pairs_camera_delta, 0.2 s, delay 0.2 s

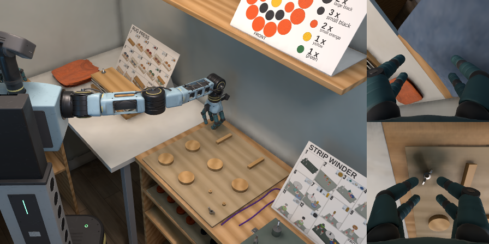R 136 3 1919, -2 78 62, 63 49 -60, 30, tips 18 -23 131, 19 23 131, -19 23 131, -19 -23 131. L -805 -184 1971, 30 72 63, -95 24 18, 77, tips 19 47 131, 19 -47 131, -19 -47 131, -19 47 131. Base. Camera 1257, 1 -78 -63

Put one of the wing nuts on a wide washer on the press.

R: position x=-2 y=-1 z=+2 rotation rx=+0.0 ry=+0.0 rz=-0.1 thumb thumb_x=+0 thumb_y=+1 thumb_z=+0 index index_x=+0 index_y=+0 index_z=+0 middle middle_x=+0 middle_y=+0 middle_z=+0 ring ring_x=+0 ring_y=+0 ring_z=+0 | L: position x=+0 y=+0 z=+0 rotation rx=+0.0 ry=+0.1 rz=-0.1 grip=+1 thumb thumb_x=+0 thumb_y=+0 thumb_z=+0 index index_x=+0 index_y=+0 index_z=+0 middle middle_x=+0 middle_y=+0 middle_z=+0 ring ring_x=+0 ring_y=+0 ring_z=+0 | base forward=+0 left=+0 turn_left=+0.0
